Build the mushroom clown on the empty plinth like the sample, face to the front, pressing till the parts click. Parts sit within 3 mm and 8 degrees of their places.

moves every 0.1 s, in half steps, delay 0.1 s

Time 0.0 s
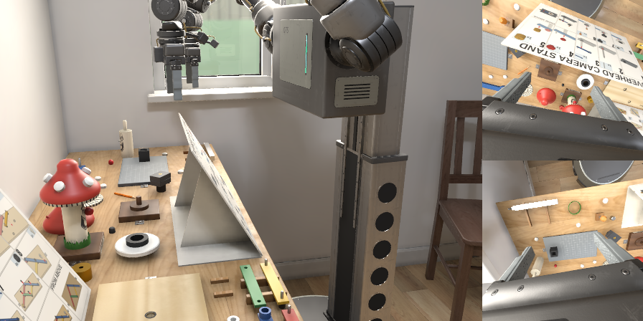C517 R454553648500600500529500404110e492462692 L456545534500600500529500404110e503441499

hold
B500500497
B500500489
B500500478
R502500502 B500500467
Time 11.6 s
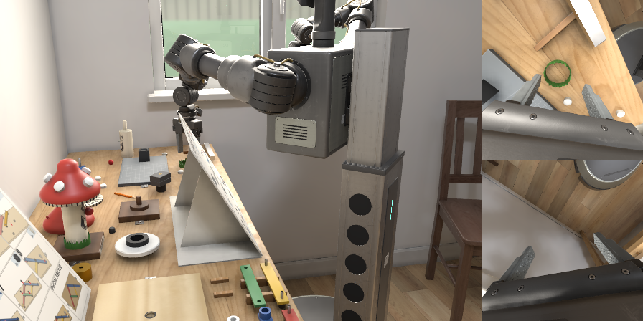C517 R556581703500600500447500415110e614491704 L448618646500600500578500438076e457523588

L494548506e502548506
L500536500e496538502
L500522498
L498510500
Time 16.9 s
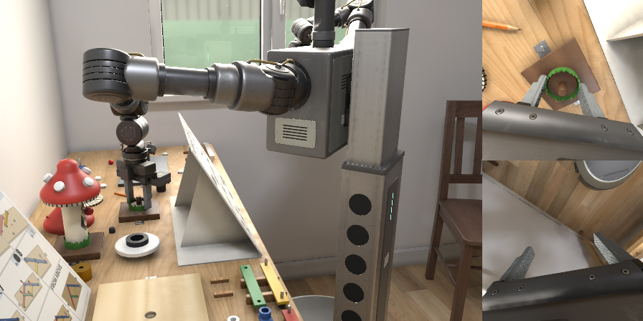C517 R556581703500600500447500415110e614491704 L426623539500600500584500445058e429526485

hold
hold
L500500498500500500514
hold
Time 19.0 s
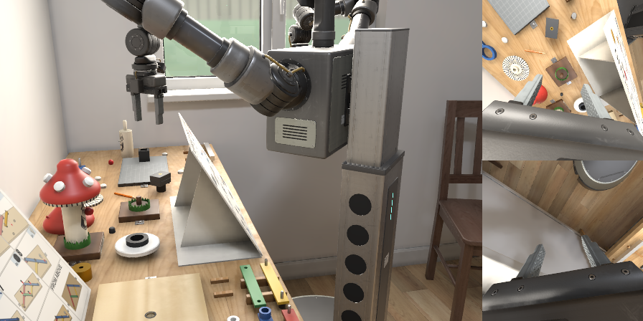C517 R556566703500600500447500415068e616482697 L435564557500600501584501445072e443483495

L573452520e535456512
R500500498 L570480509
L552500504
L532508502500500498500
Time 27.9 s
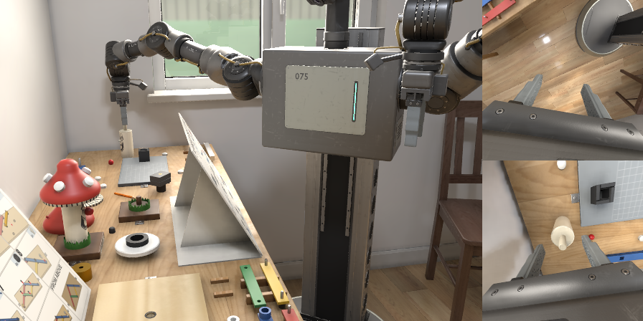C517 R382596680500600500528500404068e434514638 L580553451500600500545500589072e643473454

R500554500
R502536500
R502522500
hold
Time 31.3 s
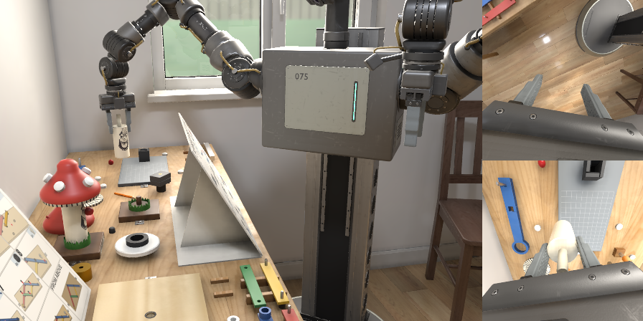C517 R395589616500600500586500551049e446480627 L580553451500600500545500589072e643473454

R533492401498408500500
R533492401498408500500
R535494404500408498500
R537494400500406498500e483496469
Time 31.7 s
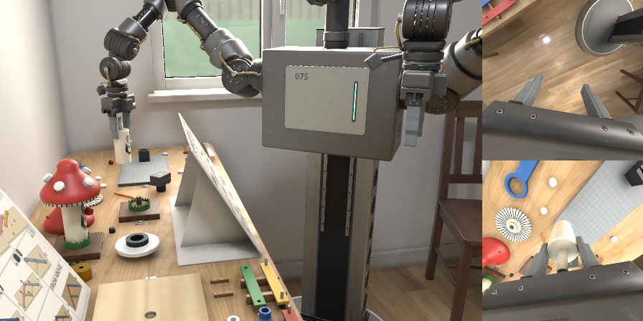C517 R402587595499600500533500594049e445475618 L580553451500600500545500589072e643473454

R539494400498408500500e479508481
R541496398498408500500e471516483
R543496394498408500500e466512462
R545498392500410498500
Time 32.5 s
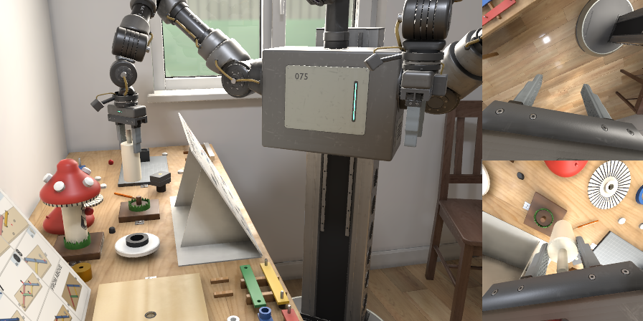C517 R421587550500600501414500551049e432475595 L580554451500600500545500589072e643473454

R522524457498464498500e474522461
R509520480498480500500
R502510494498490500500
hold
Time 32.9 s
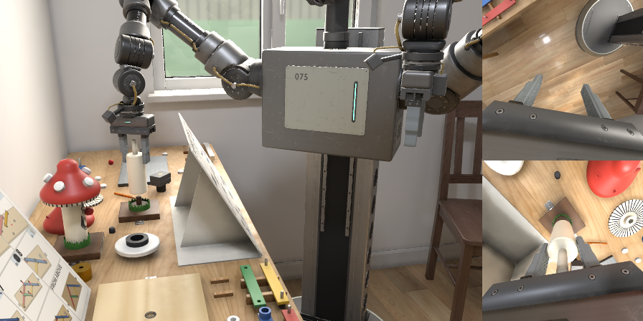C517 R426591539500600500403500523049e427480586 L580553451500600500545500589072e643473455

hold
R500500500
hold
R500506500
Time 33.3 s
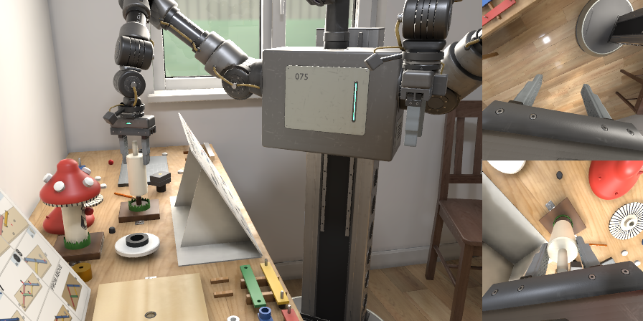C517 R426592539500600500402501521049e426480586 L580553451500600500545500589072e643473454

R500514500
R500516500
R500512502
hold
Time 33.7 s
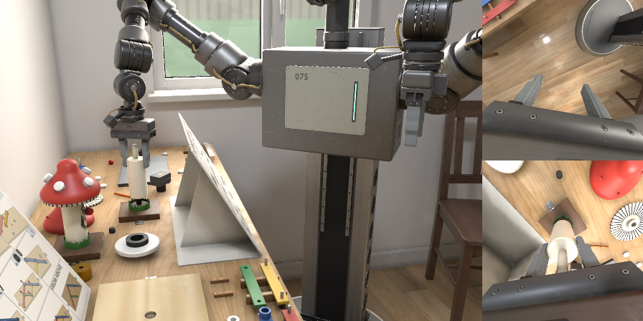C517 R426594539501600500402501521049e425482585 L580553451500600500545500589072e643473454

hold
R502500500
hold
hold
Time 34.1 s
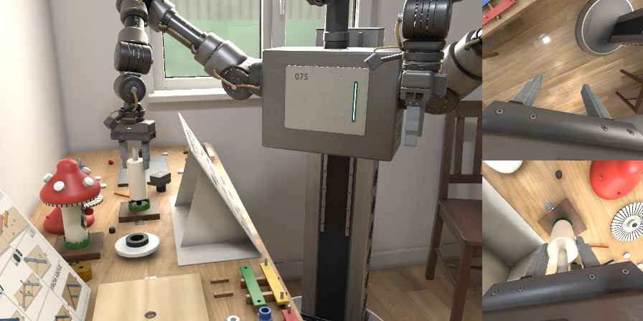C517 R426595539500600499402500521049e424482585 L580553451500600500545500589072e643473454

R502510500
R502520502
R500522502
R500518500
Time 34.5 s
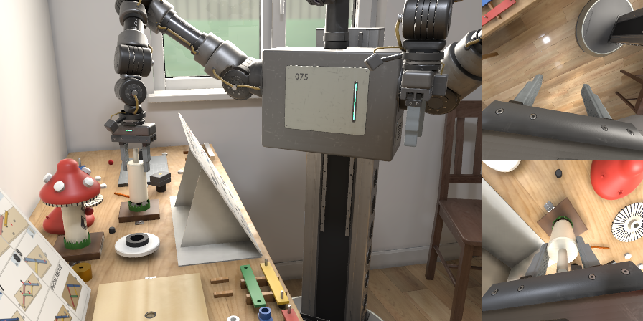C517 R426597539500600500402500521049e423484584 L580553451500600500545500589072e643473454

R500510500
hold
hold
R500500500500500500515
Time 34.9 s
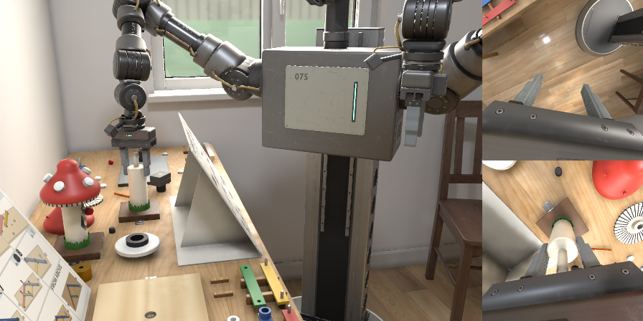C517 R426600539500600500402501521049e422486583 L580553451500600500545500589072e643473454

hold
hold
hold
R500492500
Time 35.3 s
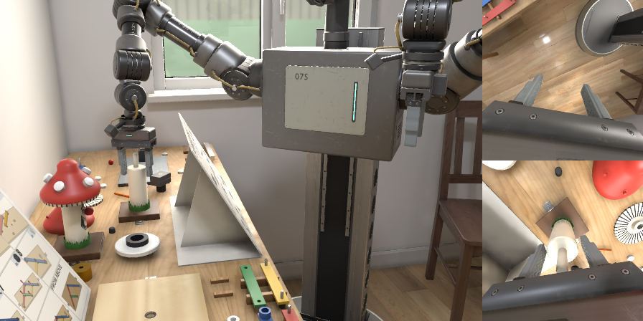C517 R426600539500600500402500521064e422486583 L580553451500600500545500589072e643473454

R500478500
R502468502
R504466504
R499468518500504500497
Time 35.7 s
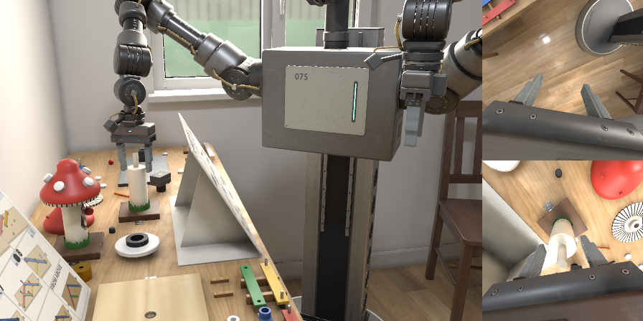C517 R426596539500600500402500521064e424483585 L580553451500600500545500589072e643473454

R492472544502508500500
R480478575506520502500
R465488600512542505494e529486559
R453498612516560509489
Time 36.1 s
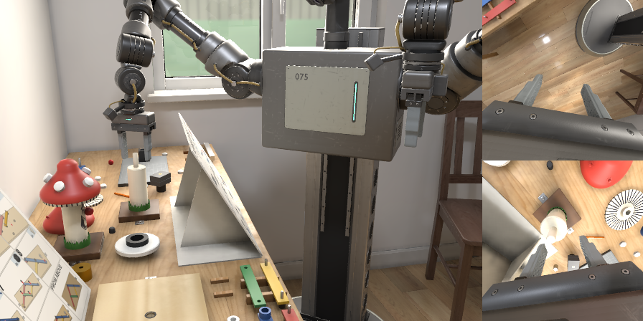C517 R424590548500600501404499528061e429480596 L580554451500600500545500589072e643473454

R442508615519574513500
R437516613519580517494
R435520609519582521500
R435522605519582525495
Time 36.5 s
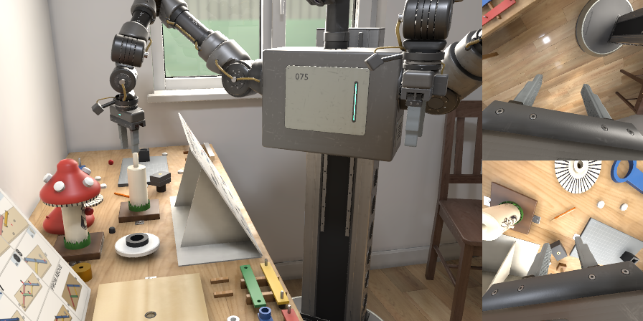C517 R415591570496599513425489566044e432479605 L580553451500600500545500589072e643473454

R437524601519582527500
R439526597517582531496e478522493
R439528597516582537500
R439528597516580541500
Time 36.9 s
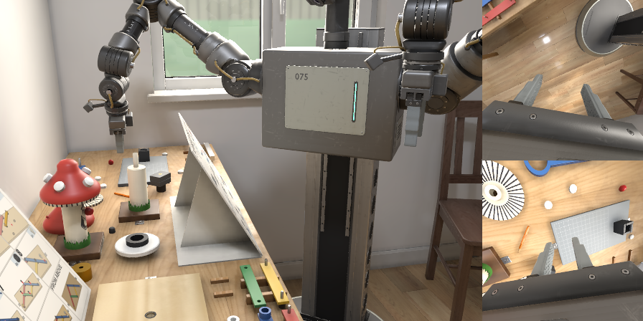C517 R401596592492595529480470593035e429484606 L580553451500600500545500589072e643473454

R441530599514578543500
R443530599512574545500
R443532603512572549500
R445536605512570551500
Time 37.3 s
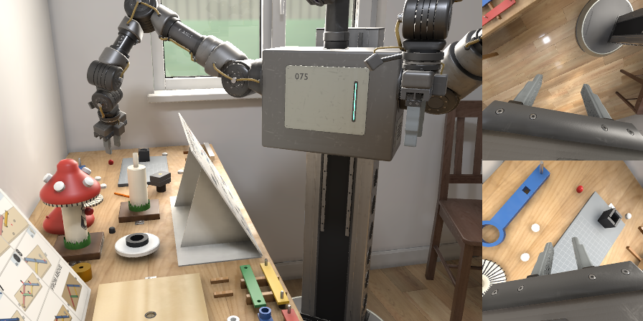C517 R388602613487589545544465583035e424492607 L580553451500600500545500589072e643473454

R451538608510566551500
R459538600508554546500
R470536585506542538500
R481530563505528528500
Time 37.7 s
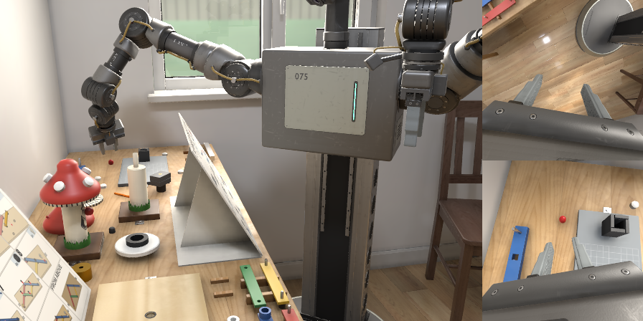C517 R377611638483579559589487543035e419505610 L580553451500600500545500589072e643473454

R488522539503516518500
R493512520502508510500
R498506506502504504500
hold
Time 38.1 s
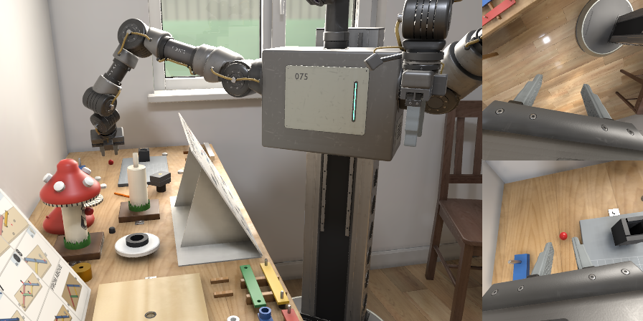C517 R374616648481575564596500529035e417511612 L580553451500600500545500589072e643473454

R500500500
hold
R500506506
R497518514
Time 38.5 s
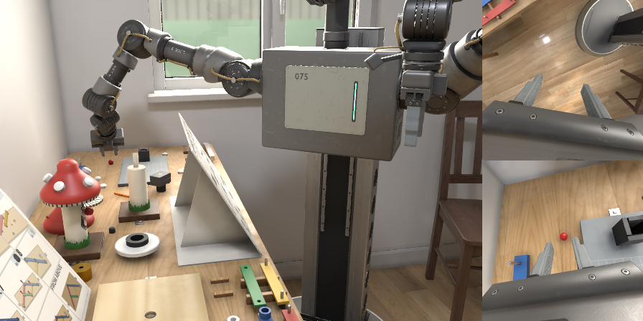C517 R374616648481574564596500528035e417512612 L580553451500600500545500589072e643473454

R495530524
R490540534
R490538534
R495528524
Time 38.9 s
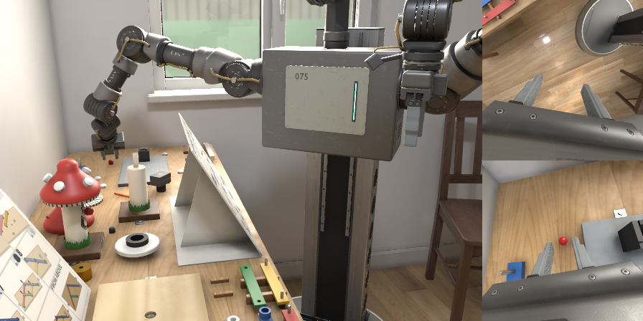C517 R373622653481574564596500528035e416517613 L580553451500600500545500589072e643473454

R497514512
R500506504
hold
hold
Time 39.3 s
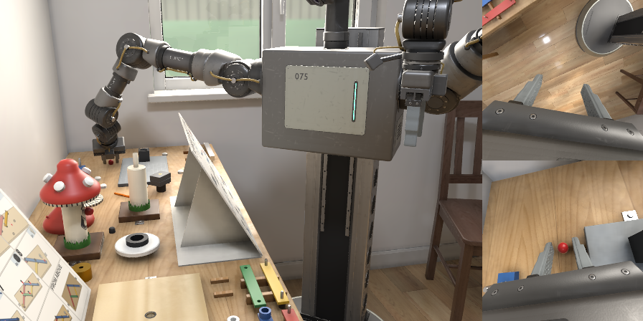C517 R372627656481574564596500528035e415521613 L580553451500600500545500589072e643473454

R500498500500500500465
hold
hold
R500500500
hold
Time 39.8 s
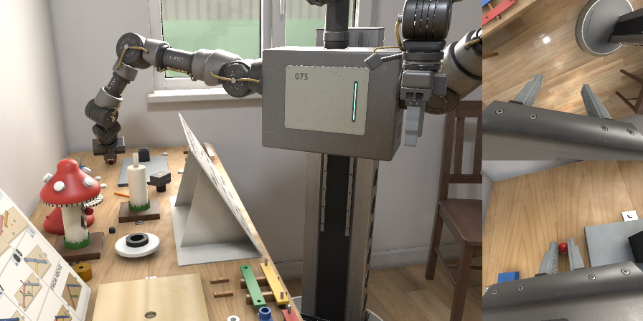C517 R372626656481574564596500528018e415521613 L580553451500600500545500589072e643473454

hold
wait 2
R500486500
R500472498498500500500
R507464484492500500500
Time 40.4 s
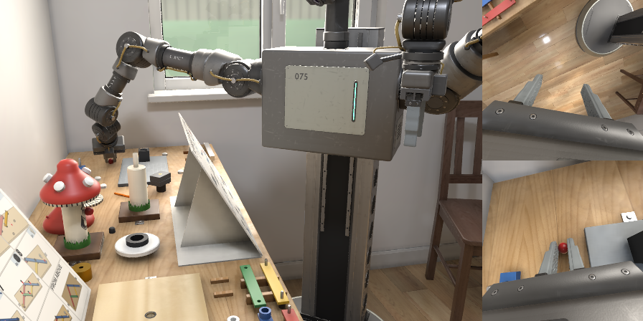C517 R372626656481574564596500528018e415520613 L580553451500600500545500589072e643473454

R516466463484502497500
R525470429474504495500
R537480400462506490500
R544488382455508488500
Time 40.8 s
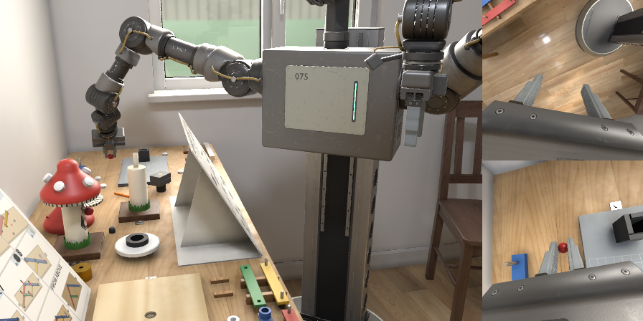C517 R376618645484583553596502527018e419509613 L580553451500600500545500589072e643473454

R546492374449510486500
R550492372445512483500
R552492370441512483500
R554490368439512481500
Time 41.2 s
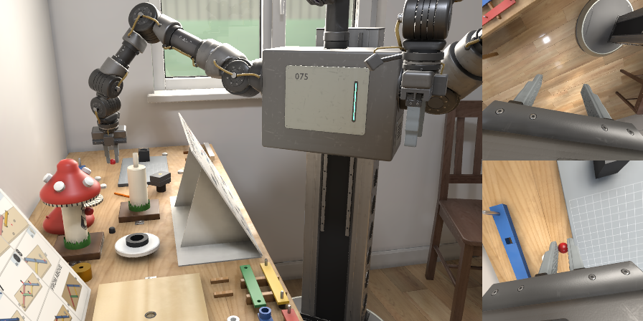C517 R386616618496598519598500519018e425500618 L580553451500600500545500589072e643473454

R554486370439512479500
R556482373441512477500
R560478375441512477500
R564474377443510477500
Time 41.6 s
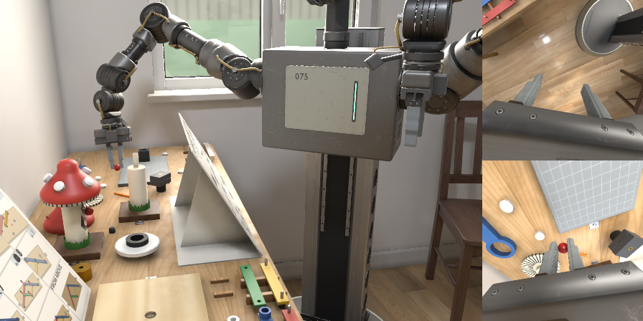C517 R398612591511596476599492511018e432500628 L580553451500600500545500589072e643473454

R566470381445510477500
R567466387451508478500
R571464395455508480500
R566466415465506484500
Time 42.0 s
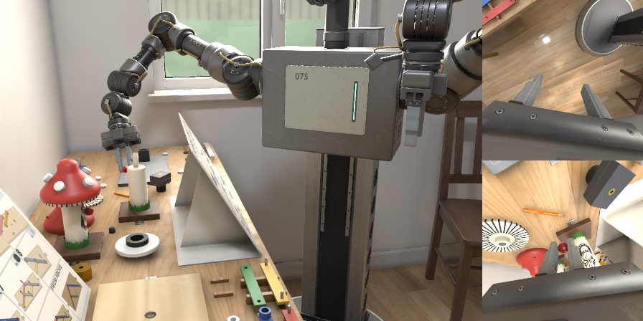C517 R412606566522578441597480510018e436507637 L580553451500600500545500589072e643473454

R555470437475504487500
R540480456484502491500
R525492473492500496500
R511498488
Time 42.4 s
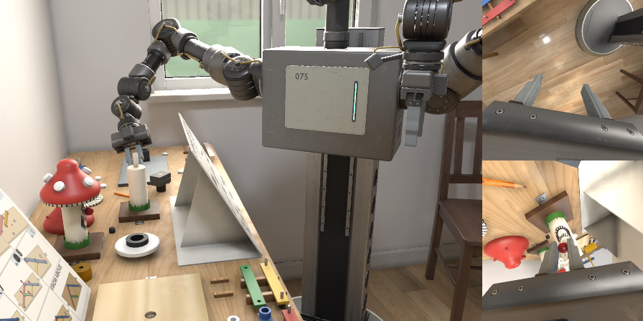C517 R422601554526566429596474511018e438511641 L580553451500600500545500589072e643473454

R504500496498500500500
hold
hold
R502510500
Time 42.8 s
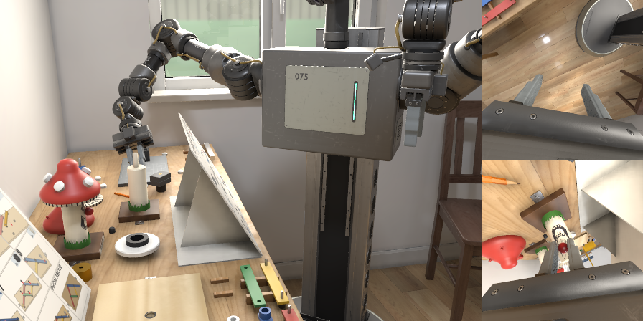C517 R424601553526564428596474511018e438512641 L580553451500600500545500589072e643473454

R504520496
R505522488
R505520482
R505512482
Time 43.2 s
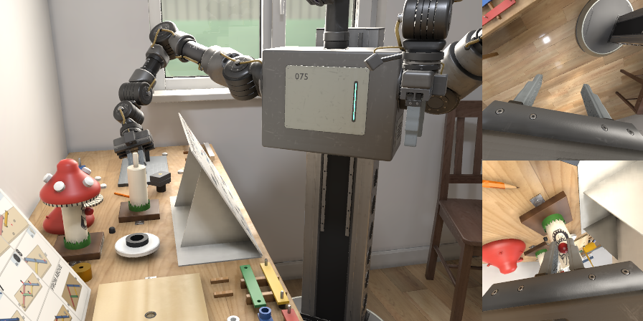C517 R425604551526564428596474511018e436514640 L580553451500600500545500589072e643473454

R503504484
R503498488
R502500490
R502502490500498500500
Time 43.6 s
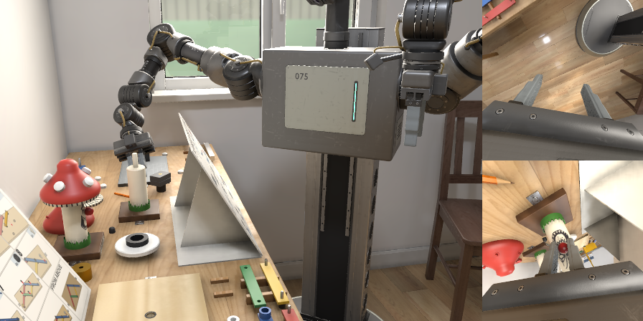C517 R425605549526564428596474511018e434516639 L580553451500600500546500589072e643473454

R500502492
hold
hold
R502502490
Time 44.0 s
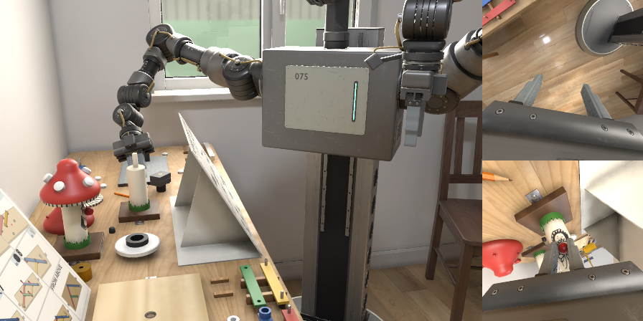C517 R425605548527564428596474512018e434516638 L580553451500600500546500589072e643473454

R503502484
R503502478
R503502474500500500500
R503502474 L500502496
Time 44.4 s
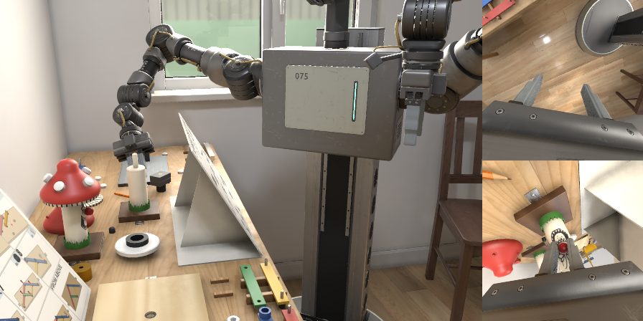C517 R425605547526565429596474512018e433516638 L580553452500600500546500589072e643473454

hold
hold
L500502494
hold
R503502488498500500500
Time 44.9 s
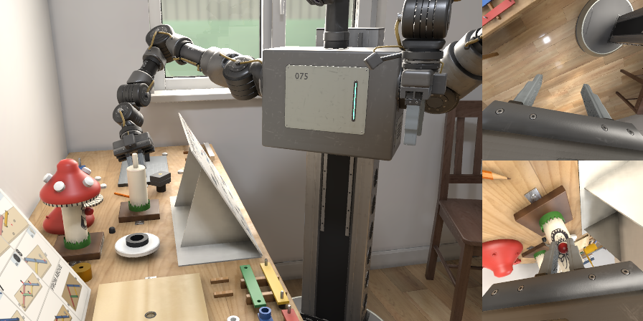C517 R425605547526566429596474511018e433516638 L580553452500600500546500589072e643473454

R500500498500500500512
R500500498
R500500500 L498500498
hold
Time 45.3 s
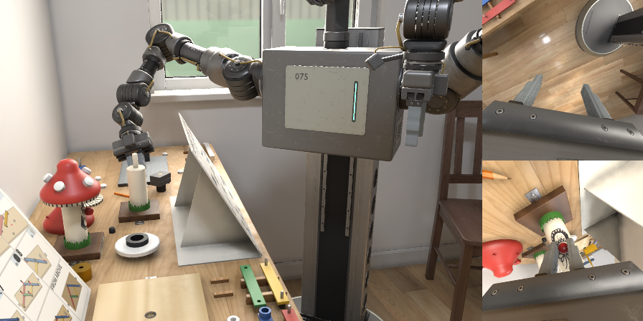C517 R425605547527566430596474511018e433516638 L580553451500600500545500589072e643473455

R500498504500502500500
R497494512 L500500500
R495490520500500502508
R493482516506494508500
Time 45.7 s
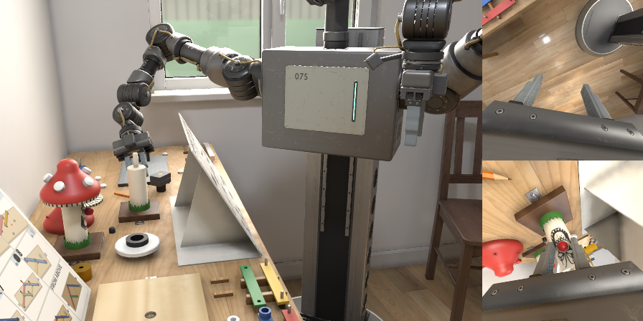C517 R425605548526566429596474511030e434515638 L580553451500600500545500589072e643473455

R492470506511488517514
R490456494521478529500
R491444488530470537514
R493442482538462542500
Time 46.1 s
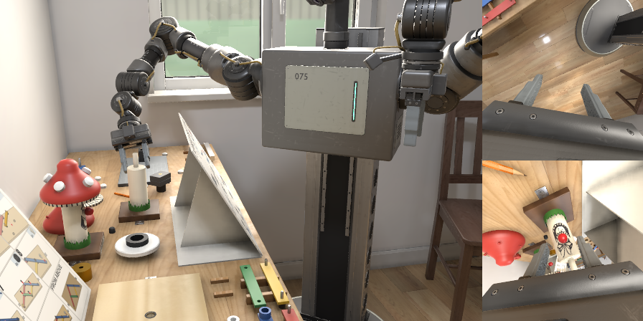C517 R423598550523574437597485518052e436509638 L580553451500600500545500589072e643473454

R495448482538460540503
R499454478538458534500
R501458476537460530500
R507464474535460526500e471442396 L500500500
